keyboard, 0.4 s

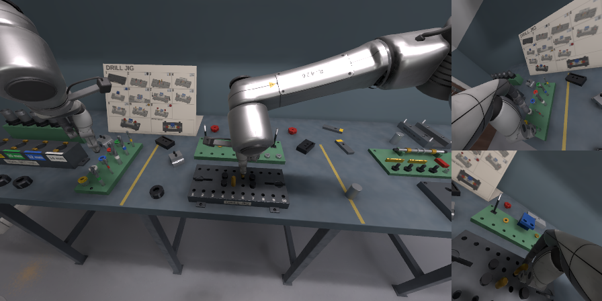R 58 383 372, 0 100 -1, 26 0 97, 2, tips 16 36 134, 17 62 135, 7 48 70, -11 46 62. L -341 273 353, 0 100 0, 64 0 -77, 15, tips 15 -28 134, 16 -73 135, 7 -47 80, -11 -43 71. Base. Head 5 40. Camera 464, 0 65 76, 100 0 0

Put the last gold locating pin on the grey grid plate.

R> d2 f6 x2 ring 0 -1 1 L> x1
